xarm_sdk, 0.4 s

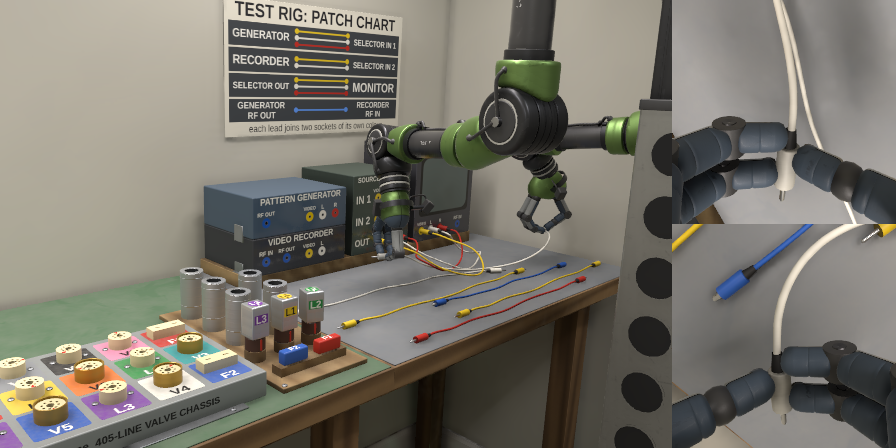R 298 -272 77, 6 -3 -100, 52 86 0, 4, tips 0 -14 126, 12 7 130, -12 9 129. L 392 165 65, 23 -12 -97, -85 46 -26, 4, tips 0 13 126, 12 -7 130, -12 -10 130. Base. Camera -471 1099 413, 72 -66 -21, -67 -74 3
right.set_servo_cartesian([298.2, -272.2, 77.0, 179.9, 3.7, 149.0])
right.set_gripper_position(29)
right.move_thumb(0.0, -13.6, 126.2)
right.move_index(11.5, 6.8, 129.5)
right.move_middle(-11.5, 8.9, 129.3)
left.set_servo_cartesian([391.8, 164.9, 64.5, -165.1, 0.0, -118.2])
left.set_gripper_position(28)
left.move_thumb(0.0, 13.1, 126.3)
left.move_index(11.5, -6.6, 129.9)
left.move_middle(-11.5, -9.6, 129.7)
base.move(0.0, 0.0, 0.0)

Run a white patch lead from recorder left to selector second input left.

right.set_servo_cartesian([301.3, -146.5, 118.3, 173.9, 12.5, 164.3])
right.set_gripper_position(0)
right.move_thumb(0.0, -4.9, 121.7)
right.move_index(11.5, -1.1, 125.4)
right.move_middle(-11.5, 0.9, 124.9)
left.set_servo_cartesian([393.8, 187.3, 78.8, -163.2, -0.4, -146.5])
left.set_gripper_position(0)
left.move_thumb(0.0, 4.4, 121.7)
left.move_index(11.5, 2.2, 124.9)
left.move_middle(-11.5, -2.2, 124.5)
base.move(-0.1, -0.1, 0.0)
